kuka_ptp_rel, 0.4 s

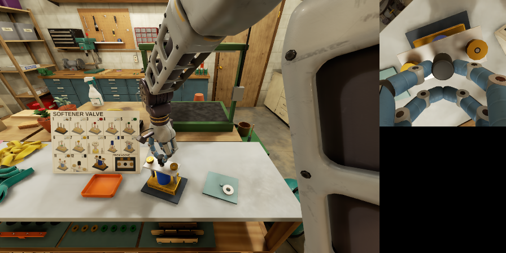R joints -35 19 109 0 51 -19, 675 288 176, 0 1 -100, 59 81 1, 20, tips 19 -18 146, 18 19 146, -18 5 141, -18 -5 141. Torso joints 439. Camera 288 190 551, 84 0 -54, 0 -100 0

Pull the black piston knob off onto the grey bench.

PTP_REL {A1 5.13, A2 2.26, A3 -4.30, A4 -0.20, A5 1.90, A6 14.32}
GRIP(6.2)
SET_thumb({thumb_x 0.0, thumb_y -13.2, thumb_z 8.7})
SET_index({index_x 0.0, index_y 17.6, index_z 13.6})
SET_middle({middle_x 0.0, middle_y 16.8, middle_z 11.5})
SET_ring({ring_x 0.0, ring_y -16.8, ring_z 11.5})
